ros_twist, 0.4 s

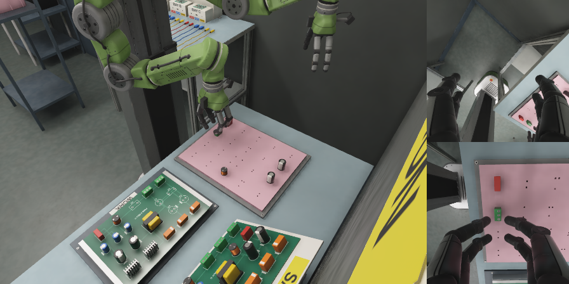R 341 -73 53, 0 0 -100, 100 6 0, 23, tips 18 -19 146, 18 19 146, -18 19 147, -18 -19 146. L 472 295 191, 0 0 -100, 64 -77 0, 126, tips 18 74 147, 18 -74 147, -18 -74 147, -18 74 147. Base. Camera 829 -576 682, -49 50 -71, 73 68 -3

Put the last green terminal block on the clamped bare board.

right_twist: {linear: {x: 0.000, y: 0.000, z: -0.083}, angular: {x: 0.00, y: 0.00, z: 0.00}}
right_gripper: {position: 0.023}
right_thumb: {thumb_x: 0.000, thumb_y: 0.000, thumb_z: 0.000}
right_index: {index_x: 0.000, index_y: 0.000, index_z: 0.000}
right_middle: {middle_x: 0.000, middle_y: 0.000, middle_z: 0.000}
right_ring: {ring_x: 0.000, ring_y: 0.000, ring_z: 0.000}
left_twist: {linear: {x: 0.000, y: 0.000, z: 0.000}, angular: {x: 0.00, y: 0.00, z: 0.00}}
left_gripper: {position: 0.126}
left_thumb: {thumb_x: 0.000, thumb_y: 0.000, thumb_z: 0.000}
left_index: {index_x: 0.000, index_y: 0.000, index_z: 0.000}
left_middle: {middle_x: 0.000, middle_y: 0.000, middle_z: 0.000}
left_ring: {ring_x: 0.000, ring_y: 0.000, ring_z: 0.000}
cmd_vel: {linear: {x: 0.000, y: 0.000}, angular: {z: 0.000}}
